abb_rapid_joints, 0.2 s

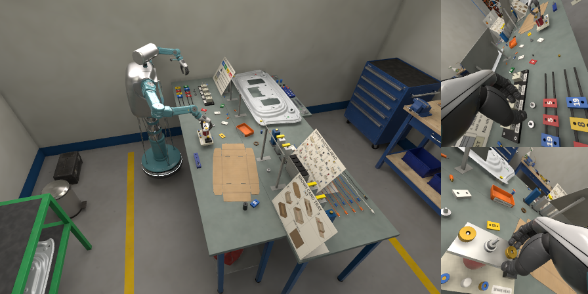R joints 67 85 -79 104 55 -48 51, 462 -495 142, -1 0 -100, 95 -31 -1, 36, tips 13 19 125, 23 69 125, 6 70 125. L joints 93 86 -88 115 107 -57 -27, 410 336 242, 0 -1 -100, -62 78 -1, 28, tips 15 -25 125, 24 -68 126, 6 -68 125. Torso joints 381. Base. Camera 168 -2106 1466, 18 70 -69, 97 -25 0
T_ROB_R: MoveAbsJ [67.1,85.4,-78.6,104.0,55.2,-48.4,51.2], vmax, fine, tool0;
T_ROB_R: g_MoveTo 35.9;
T_ROB_R: Set_thumb [12.8,18.6,124.9];
T_ROB_R: Set_index [23.5,69.2,125.1];
T_ROB_R: Set_middle [6.0,69.9,125.5];
T_ROB_L: MoveAbsJ [93.3,85.6,-87.9,114.7,107.0,-56.7,-27.1], vmax, fine, tool0;
T_ROB_L: g_MoveTo 27.7;
T_ROB_L: Set_thumb [15.3,-25.3,124.6];
T_ROB_L: Set_index [23.9,-67.9,125.5];
T_ROB_L: Set_middle [6.4,-68.1,125.0];
Set_torso [380.9];
Set_base [0.0,0.0,0.0];

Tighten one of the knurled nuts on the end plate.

T_ROB_R: MoveAbsJ [66.7,86.3,-78.2,98.3,74.2,-39.7,19.6], vmax, fine, tool0;
T_ROB_R: g_MoveTo 31.2;
T_ROB_R: Set_thumb [15.3,23.5,124.7];
T_ROB_R: Set_index [23.4,69.3,125.0];
T_ROB_R: Set_middle [6.8,70.1,125.2];
T_ROB_L: MoveAbsJ [93.3,85.6,-87.9,114.6,107.0,-56.7,-27.2], vmax, fine, tool0;
T_ROB_L: g_MoveTo 27.3;
T_ROB_L: Set_thumb [15.4,-25.4,124.6];
T_ROB_L: Set_index [24.1,-67.5,125.7];
T_ROB_L: Set_middle [6.4,-68.1,124.8];
Set_base [0.0,0.1,0.0];
